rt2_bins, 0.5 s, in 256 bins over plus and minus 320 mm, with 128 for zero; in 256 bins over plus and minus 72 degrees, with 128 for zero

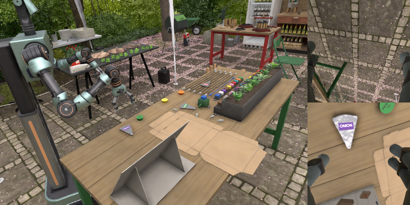R 482 -338 201, 18 0 -98, 97 18 17, 94, tips 0 -56 146, 12 55 147, -12 55 147. L 432 300 191, 31 -14 -94, -36 90 -26, 126, tips 0 75 145, 12 -74 147, -12 -74 147. Base. Camera 261 -1477 832, 30 82 -48, 92 -38 -8

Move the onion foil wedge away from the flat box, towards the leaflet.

0 128 128 112 128 128 128 65 128 128 128 128 128 128 128 128 128 128 128 113 128 128 128 0 128 128 128 128 128 128 128 128 128 128 128 128
